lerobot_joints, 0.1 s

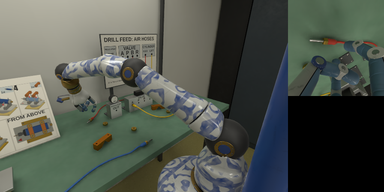R joints -21 55 10 45 -32 78 91, 680 174 910, 22 -33 -92, 48 -78 40, 36, tips 0 29 102, 22 12 147, -21 13 147. Torso joints 441. Base. Camera -73 411 1277, 72 -59 -36, -64 -77 -1
{"j1.pos": -20.8, "j2.pos": 55.4, "j3.pos": 9.5, "j4.pos": 45.4, "j5.pos": -31.7, "j6.pos": 78.5, "j7.pos": 90.5, "grip.pos": 25, "thumb_x.pos": 0.0, "thumb_y.pos": 28.7, "thumb_z.pos": 102.2, "index_x.pos": 21.6, "index_y.pos": 12.1, "index_z.pos": 146.7, "middle_x.pos": -21.4, "middle_y.pos": 12.5, "middle_z.pos": 146.7, "t1.pos": 441.1, "forward.pos": 0.0, "left.pos": 0.0, "turn_left.pos": 0.0}

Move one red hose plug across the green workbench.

{"j1.pos": -19.8, "j2.pos": 53.0, "j3.pos": 9.9, "j4.pos": 51.7, "j5.pos": -32.3, "j6.pos": 73.8, "j7.pos": 89.4, "grip.pos": 26, "thumb_x.pos": 0.0, "thumb_y.pos": 28.5, "thumb_z.pos": 101.8, "index_x.pos": 21.9, "index_y.pos": 12.2, "index_z.pos": 146.1, "middle_x.pos": -22.2, "middle_y.pos": 12.6, "middle_z.pos": 145.9, "t1.pos": 441.1, "forward.pos": -0.1, "left.pos": 0.0, "turn_left.pos": 0.0}
